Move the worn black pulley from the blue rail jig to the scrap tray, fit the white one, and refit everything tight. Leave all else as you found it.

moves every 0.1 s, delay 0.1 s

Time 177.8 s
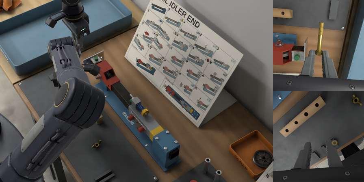C551 R445776461500600501512501401028e468686393 L451765518500600500443500582014e380679497

R478541477499466501500 L559499504
R486533486500479501500 L556499493
R492524492500490500500 L554500482
R497512497 L551503470500500500500
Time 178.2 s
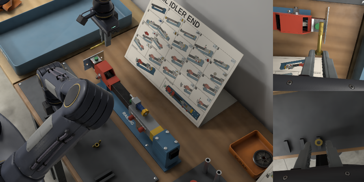C551 R437793452499600499557500418028e473692397 L478765518500600500442500582014e405693497

L545507465
L536516465
L525525470
L512534482
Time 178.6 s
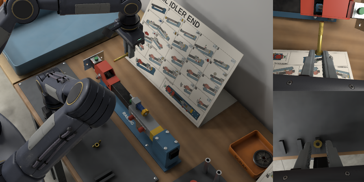C551 R437795451499600499558500418028e473692398 L495769505499600500443499582014e419702490

L504538491
L499530498
L498520499
L498509500
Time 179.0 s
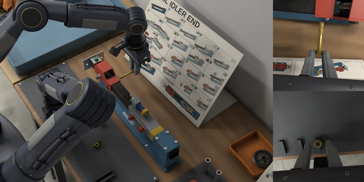C551 R437795451499600499557500418028e473692398 L497783501499600500442500582014e422705491

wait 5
R499500500
hold
hold
R499499500
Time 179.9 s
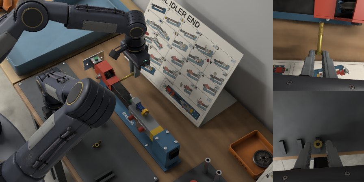C551 R437795451499600499557500418028e473692398 L497785501500600500442500582014e422706491

hold
R499500500
R499505500 L498500499
R498509500 L496500498
R498511500 L495500497500499499500
R498510500 L494499497
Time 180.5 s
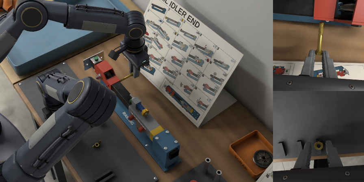C551 R436797452499600499557500418028e473693400 L496785501499600500442500582014e422705491

R499506500 L495499497
L496499498
L496500497
hold
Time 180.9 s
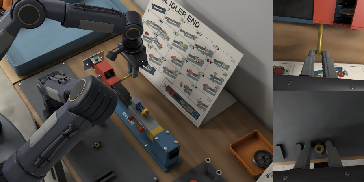C551 R436800452499600499557500418028e473694402 L495785501501600500442500581014e420703491

R499499500500499500472
hold
hold
R499500499
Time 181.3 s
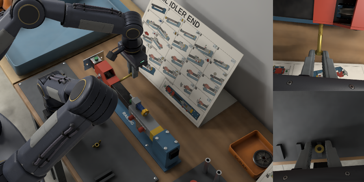C551 R436800452499600499558500419019e473694402 L495785501501600501442500581014e420703491

hold
hold
L496500497499500502500
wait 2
L497500496
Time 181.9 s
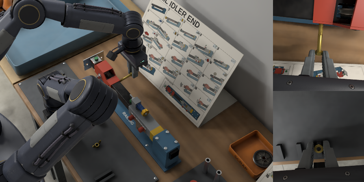C551 R436800452499600499558500419018e473694401 L495785501501600500441500581014e420703491

hold
hold
L497499497
L496499497
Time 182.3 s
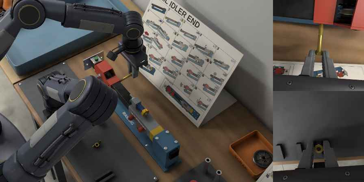C551 R436800452499600499558500419018e473694401 L495784500501600500441500581014e420703491

L496500498
hold
L496501498
L496502498
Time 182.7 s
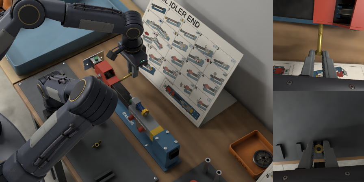C551 R436800452499600499558500419018e473694401 L495784501501600500441500581014e420703491

L497502497
hold
hold
L497500496
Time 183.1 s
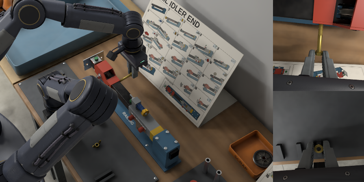C551 R436800452499600499558500419018e473694401 L495785501500600500441500581014e420703491

hold
L497499497
hold
hold
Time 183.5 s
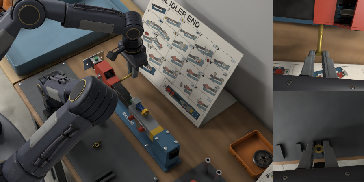C551 R436800452499600499558500419018e473694401 L495785500501600500441500581014e420703491

hold
L497500497
L498500496
hold
L497499497
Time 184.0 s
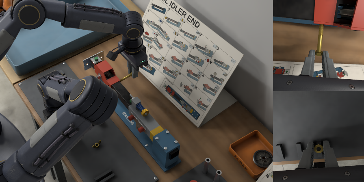C551 R436800452499600499558500419018e473694401 L495784500500600500441500581014e420703491

L496499499
hold
L496501499
L496501499
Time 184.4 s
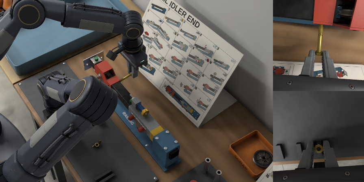C551 R436800452499600499558500419018e473694401 L495784500500600500441500581014e420703491

L496502499
L497503498
L498502497
L499501496
